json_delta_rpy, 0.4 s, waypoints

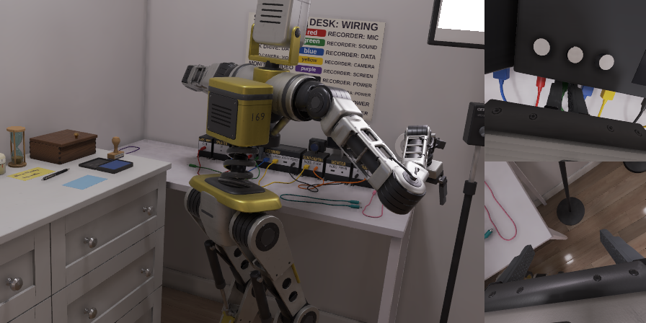R 384 -322 883, 46 8 -88, 17 -99 0, 110. L 410 469 794, 19 12 -97, 50 -87 -1, 11. Base. Camera -958 -1160 1346, 60 76 -26, 79 -60 8

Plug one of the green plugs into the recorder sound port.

{"right": {"position": {"x": 0.6, "y": 0.4, "z": -0.1}, "rotation": {"roll": 0.0, "pitch": 0.1, "yaw": 0.0}}, "left": {"position": {"x": 2.5, "y": 1.6, "z": 0.0}, "rotation": {"roll": 0.4, "pitch": -0.9, "yaw": 0.1}, "grip": 0.00}, "base": {"forward": 0.2, "left": 0.1, "turn_left": 0.0}}
